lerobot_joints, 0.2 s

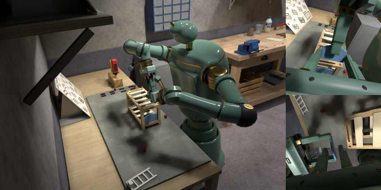R joints 124 6 -82 91 -96 89 62, 441 124 260, 1 41 -91, 0 -91 -41, 27. L joints 91 71 -67 121 -57 63 -71, 441 144 241, 0 -91 -41, -100 1 -1, 59. Torso joints 210. Base. Camera 852 991 763, -33 -81 -48, -91 41 -7
{"right_j1.pos": 123.6, "right_j2.pos": 5.8, "right_j3.pos": -82.0, "right_j4.pos": 91.1, "right_j5.pos": -96.2, "right_j6.pos": 88.9, "right_j7.pos": 62.3, "right_grip.pos": 24, "left_j1.pos": 91.5, "left_j2.pos": 71.0, "left_j3.pos": -67.4, "left_j4.pos": 120.8, "left_j5.pos": -56.8, "left_j6.pos": 62.6, "left_j7.pos": -70.8, "left_grip.pos": 53, "t1.pos": 209.7, "forward.pos": 0.0, "left.pos": 0.0, "turn_left.pos": 0.0}

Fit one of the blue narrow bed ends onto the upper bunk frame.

{"right_j1.pos": 123.3, "right_j2.pos": 5.6, "right_j3.pos": -82.1, "right_j4.pos": 91.0, "right_j5.pos": -96.4, "right_j6.pos": 88.4, "right_j7.pos": 62.5, "right_grip.pos": 24, "left_j1.pos": 91.4, "left_j2.pos": 71.0, "left_j3.pos": -67.4, "left_j4.pos": 120.8, "left_j5.pos": -56.8, "left_j6.pos": 62.5, "left_j7.pos": -70.8, "left_grip.pos": 44, "t1.pos": 209.7, "forward.pos": -0.1, "left.pos": 0.0, "turn_left.pos": 0.0}
